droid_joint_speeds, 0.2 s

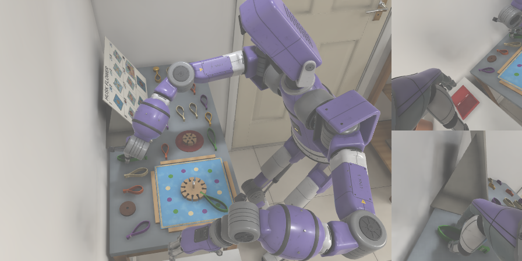R joints 118 18 -124 58 -101 89 -16, 621 -265 16, 26 -13 -96, -43 -90 0, 13, tips 15 27 124, 15 66 125, 7 43 72, -10 40 63. L joints 107 62 -63 94 85 -70 0, 578 283 221, 0 1 -100, -87 49 0, 96, tips 15 12 123, 21 -106 124, 4 -106 125, -13 -107 122. Torso joints 393. Base. Camera 742 635 1106, -29 -61 -74, -90 43 -1

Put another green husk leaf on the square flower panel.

[0.16, 0.06, 0.04, 0.22, 0.05, 0.16, 0.13, 1.00, 0.002, 0.005, -0.001, 0.000, 0.000, 0.000, 0.000, 0.001, -0.012, 0.000, 0.000, -0.007, 0.00, 0.00, 0.00, 0.00, 0.00, 0.00, 0.00, 0.00, 0.000, 0.000, 0.000, 0.000, 0.000, 0.000, 0.000, 0.000, 0.000, 0.000, 0.000, 0.000, 0.000, 0.000, 0.000, 0.00]
